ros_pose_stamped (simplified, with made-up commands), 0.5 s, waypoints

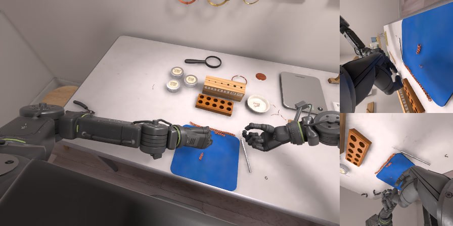R 411 -133 861, 0 100 0, -17 0 -99, 0, tips 15 30 90, 16 49 91, 5 36 62, -8 34 56, -18 33 50. L 386 -13 818, 76 -16 -63, 19 98 -2, 2, tips 15 -29 91, 15 -50 92, 6 -37 62, -8 -34 56, -17 -33 50. Camera 120 19 1325, 52 15 -84, 28 -96 0
right_pose: {position: {x: 0.4106, y: -0.1328, z: 0.8614}, orientation: {x: -0.705, y: 0.061, z: 0.060, w: 0.704}}
right_gripper: {position: 0.0005}
right_thumb: {thumb_x: 0.0147, thumb_y: 0.0297, thumb_z: 0.0903}
right_index: {index_x: 0.0157, index_y: 0.0491, index_z: 0.0914}
right_middle: {middle_x: 0.0051, middle_y: 0.0364, middle_z: 0.0624}
right_ring: {ring_x: -0.0085, ring_y: 0.0338, ring_z: 0.0557}
right_little: {little_x: -0.0180, little_y: 0.0326, little_z: 0.0504}
left_pose: {position: {x: 0.3856, y: -0.0133, z: 0.8179}, orientation: {x: 0.081, y: 0.899, z: -0.050, w: 0.427}}
left_gripper: {position: 0.0019}
left_thumb: {thumb_x: 0.0147, thumb_y: -0.0290, thumb_z: 0.0906}
left_index: {index_x: 0.0152, index_y: -0.0504, index_z: 0.0917}
left_middle: {middle_x: 0.0055, middle_y: -0.0366, middle_z: 0.0625}
left_ring: {ring_x: -0.0083, ring_y: -0.0337, ring_z: 0.0557}
left_little: {little_x: -0.0175, little_y: -0.0325, little_z: 0.0497}

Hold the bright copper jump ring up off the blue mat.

right_pose: {position: {x: 0.4107, y: -0.1328, z: 0.8614}, orientation: {x: -0.706, y: 0.061, z: 0.060, w: 0.703}}
right_gripper: {position: 0.0006}
right_thumb: {thumb_x: 0.0147, thumb_y: 0.0294, thumb_z: 0.0903}
right_index: {index_x: 0.0156, index_y: 0.0493, index_z: 0.0915}
right_middle: {middle_x: 0.0051, middle_y: 0.0364, middle_z: 0.0622}
right_ring: {ring_x: -0.0085, ring_y: 0.0336, ring_z: 0.0559}
right_little: {little_x: -0.0176, little_y: 0.0326, little_z: 0.0500}
left_pose: {position: {x: 0.3824, y: -0.0139, z: 0.7792}, orientation: {x: 0.094, y: 0.896, z: -0.044, w: 0.431}}
left_gripper: {position: 0.0015}
left_thumb: {thumb_x: 0.0146, thumb_y: -0.0289, thumb_z: 0.0906}
left_index: {index_x: 0.0151, index_y: -0.0505, index_z: 0.0917}
left_middle: {middle_x: 0.0055, middle_y: -0.0366, middle_z: 0.0617}
left_ring: {ring_x: -0.0082, ring_y: -0.0339, ring_z: 0.0554}
left_little: {little_x: -0.0172, little_y: -0.0325, little_z: 0.0496}
